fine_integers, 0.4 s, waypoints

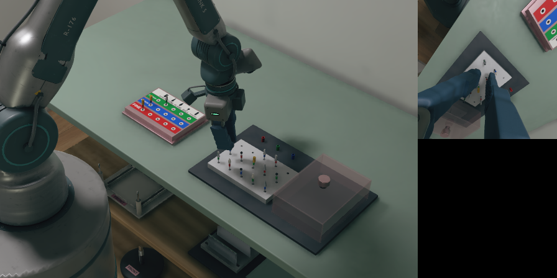R 470 -141 89, 12 -7 -99, 92 39 8, 15. Camera -487 -834 1081, 60 47 -64, 62 -78 1
47014,-14142,8870,16661,25045,114,1500

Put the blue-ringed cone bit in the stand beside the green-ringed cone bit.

44787,-26509,7506,21651,20138,-557,1500
